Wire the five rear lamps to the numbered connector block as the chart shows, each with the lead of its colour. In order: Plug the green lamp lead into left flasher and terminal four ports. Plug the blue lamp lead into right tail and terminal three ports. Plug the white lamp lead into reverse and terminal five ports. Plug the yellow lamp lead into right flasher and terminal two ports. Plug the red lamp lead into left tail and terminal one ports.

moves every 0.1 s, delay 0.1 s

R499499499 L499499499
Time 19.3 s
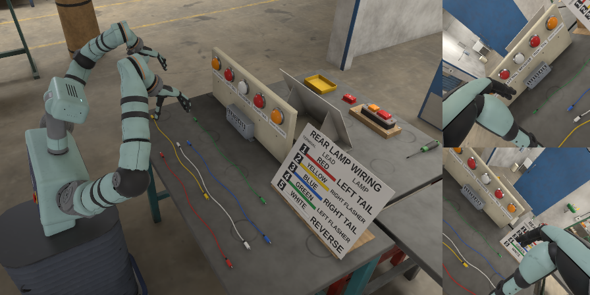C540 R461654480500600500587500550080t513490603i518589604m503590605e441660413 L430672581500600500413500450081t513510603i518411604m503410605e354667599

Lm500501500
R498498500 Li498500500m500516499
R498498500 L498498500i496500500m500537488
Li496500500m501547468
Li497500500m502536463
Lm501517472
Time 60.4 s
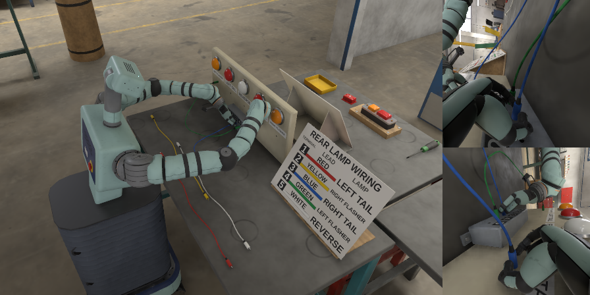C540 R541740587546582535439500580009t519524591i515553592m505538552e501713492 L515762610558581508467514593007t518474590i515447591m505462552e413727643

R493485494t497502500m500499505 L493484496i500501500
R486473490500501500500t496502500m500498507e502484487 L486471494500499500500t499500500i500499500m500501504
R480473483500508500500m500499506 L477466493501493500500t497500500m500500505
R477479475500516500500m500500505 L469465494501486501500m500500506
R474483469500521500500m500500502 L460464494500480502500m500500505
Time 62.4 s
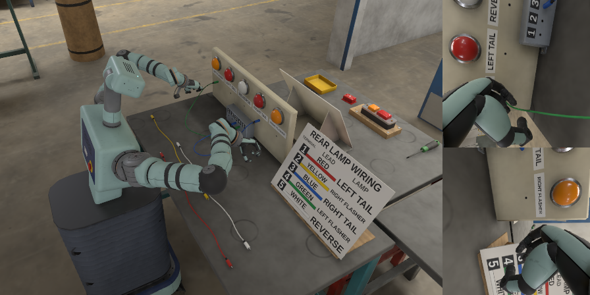C540 R533735513539582458577496564014t514521591i514558592m505536562e491691443 L463736647488583555404504472014t514479591i514442591m505463562e381694653

R503502486499508500500 L494501511501492501500
L497500504501497501500
hold
L499498499
hold
B496495500
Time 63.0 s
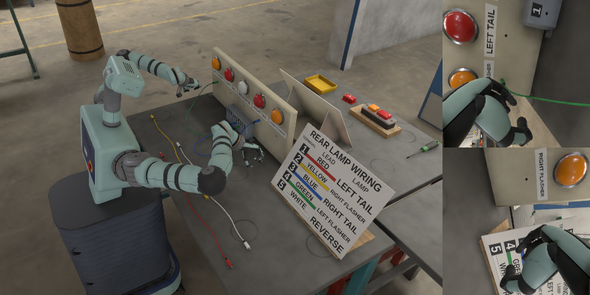C540 R534736508534582453583497555014t514521591i514558592m505536562e491691442 L461737651481582554407503462014t514479591i514442591m505463562e381694653

B490487500
B482478501
B475469501
B470462501
B466456501
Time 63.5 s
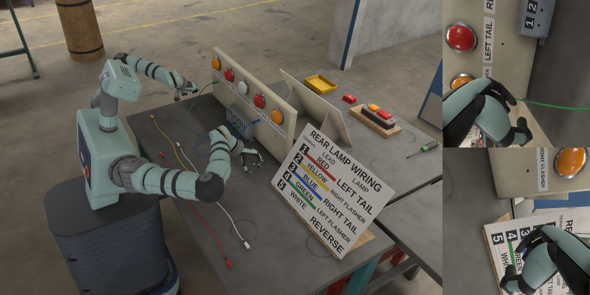C540 R532736498534581453583497556014t514521591i514558592m505536562e488691430 L458737641481582554407503462014t514479591i514442591m505463562e379693642

B463452501
B461450501
B460450501
B462452501
B465456501
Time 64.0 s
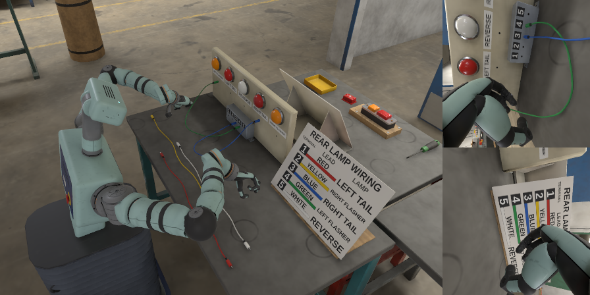C540 R526737465534582454583497556014t514521591i514558592m505536562e483691398 L452737607480582554408503462014t514479591i514442591m505463562e372694609

B469461501
B474467501
B481475500
B488485500
hold
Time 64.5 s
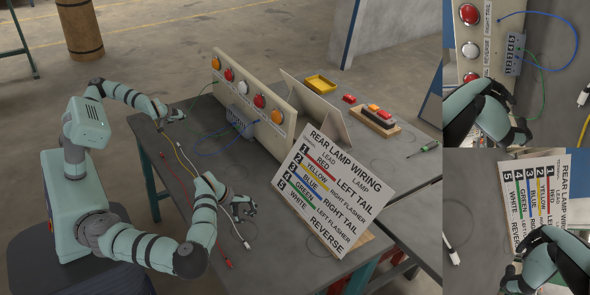C540 R521737440535582454583497556014t514521591i514558592m505536562e479691374 L447736582480582554408503462014t514479591i514442591m505463562e367694584

hold
hold
hold
hold
hold
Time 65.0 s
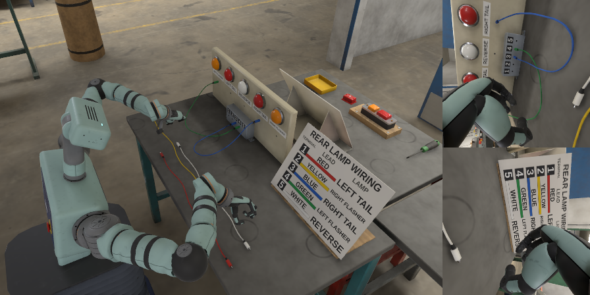C540 R521737439535581453583497556014t514521591i514558592m505536562e478691372 L446737582480582554408503461014t514479591i514442591m505463562e367694582

hold
hold
hold
hold
R499521498500503500500 L501521498
